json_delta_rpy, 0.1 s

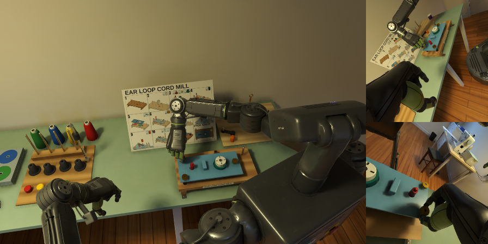R 473 103 866, -4 1 -100, -81 59 3, 9, tips 15 29 124, 16 62 126, 7 45 63, -10 43 56, -22 42 51. L 332 432 996, -1 -1 -100, -40 92 0, 25, tips 15 -19 125, 15 -74 125, 7 -44 74, -10 -40 66, -21 -39 60. Base. Camera -144 405 1770, 63 -32 -71, -48 -88 -3

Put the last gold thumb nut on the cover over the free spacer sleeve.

{"right": {"grip": 0.00}}
